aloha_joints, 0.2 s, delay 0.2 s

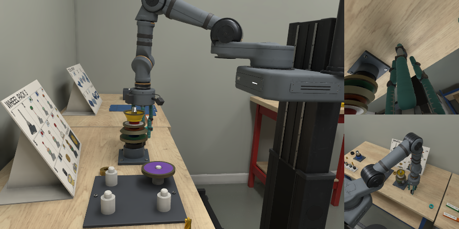R joints 31 -7 60 117 -1 4 -26, 479 -213 38, 0 0 -100, 0 -100 0, 53. Torso joints 934. Base. Camera 535 909 403, -15 -96 -23, -99 15 4
[0.550, -0.119, 1.050, 2.039, -0.017, 0.061, -0.446, 0.41, 0.934, 0.000, 0.000, 0.000]

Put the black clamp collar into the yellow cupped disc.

[0.550, -0.118, 1.064, 2.034, -0.013, 0.048, -0.444, 0.41, 0.934, 0.000, 0.000, 0.000]
